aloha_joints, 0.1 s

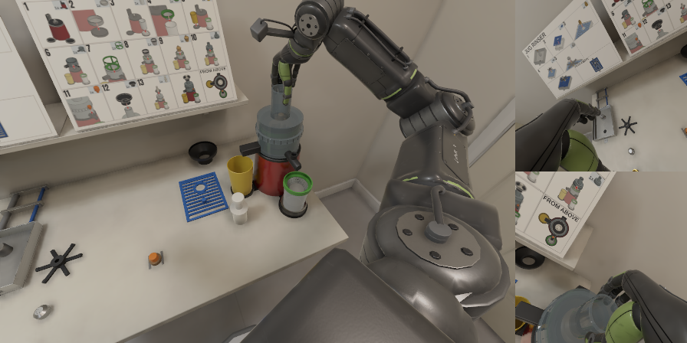R joints 78 77 -47 105 66 -96 45, 461 -452 345, 1 1 -100, 90 -44 1, 49, tips 14 13 124, 21 77 125, 4 77 126, -13 71 121, -28 73 109. L joints 124 54 -83 118 91 -95 64, 414 193 423, 0 0 -100, -100 0 0, 96, tips 15 12 123, 21 -106 124, 4 -106 125, -13 -107 122, -28 -104 102. Torso joints 415. Base. Head -40 46. Camera 84 -53 605, 53 -45 -72, -64 -77 0
[2.163, 0.936, -1.440, 2.054, 1.583, -1.660, 1.112, 1.00, 0.015, 0.012, 0.123, 0.021, -0.106, 0.124, 0.004, -0.106, 0.125, -0.013, -0.107, 0.122, -0.028, -0.104, 0.102, 1.366, 1.337, -0.827, 1.834, 1.156, -1.673, 0.792, 0.51, 0.014, 0.013, 0.124, 0.021, 0.077, 0.125, 0.004, 0.077, 0.126, -0.013, 0.071, 0.121, -0.028, 0.073, 0.109, 0.415, 0.000, 0.000, 0.000, -0.698, 0.798]

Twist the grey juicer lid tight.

[2.163, 0.937, -1.440, 2.055, 1.583, -1.660, 1.112, 1.00, 0.015, 0.012, 0.123, 0.021, -0.106, 0.124, 0.004, -0.106, 0.125, -0.013, -0.107, 0.122, -0.028, -0.104, 0.102, 1.368, 1.333, -0.827, 1.834, 1.152, -1.681, 0.800, 0.35, 0.018, 0.020, 0.124, 0.020, 0.073, 0.125, 0.004, 0.074, 0.125, -0.013, 0.070, 0.121, -0.028, 0.073, 0.109, 0.415, 0.000, 0.000, 0.000, -0.698, 0.798]
